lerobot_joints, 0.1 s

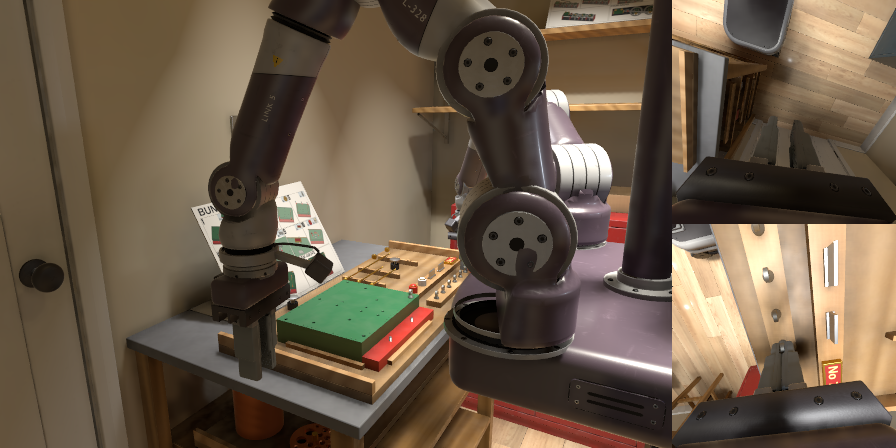R joints 54 54 19 70 0 37 36, 344 -579 51, 0 0 -100, 100 -1 0, 5. L joints 17 11 23 121 0 25 -11, 340 273 179, -1 0 -100, -11 99 0, 20. Torso joints 762. Base. Camera -47 684 494, 52 -82 -24, -84 -54 -3
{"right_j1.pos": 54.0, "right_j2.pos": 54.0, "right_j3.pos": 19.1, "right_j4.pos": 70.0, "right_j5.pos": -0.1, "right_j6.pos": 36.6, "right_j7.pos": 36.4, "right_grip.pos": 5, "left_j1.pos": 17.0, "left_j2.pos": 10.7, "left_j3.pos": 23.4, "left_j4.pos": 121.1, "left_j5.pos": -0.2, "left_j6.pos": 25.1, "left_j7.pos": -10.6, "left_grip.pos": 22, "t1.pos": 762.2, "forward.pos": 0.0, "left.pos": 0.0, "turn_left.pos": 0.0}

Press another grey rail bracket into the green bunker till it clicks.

{"right_j1.pos": 53.9, "right_j2.pos": 53.0, "right_j3.pos": 19.0, "right_j4.pos": 70.6, "right_j5.pos": 0.0, "right_j6.pos": 37.1, "right_j7.pos": 36.4, "right_grip.pos": 0, "left_j1.pos": 17.0, "left_j2.pos": 10.7, "left_j3.pos": 23.4, "left_j4.pos": 121.1, "left_j5.pos": -0.2, "left_j6.pos": 25.1, "left_j7.pos": -10.7, "left_grip.pos": 22, "t1.pos": 762.3, "forward.pos": 0.0, "left.pos": 0.1, "turn_left.pos": 0.0}
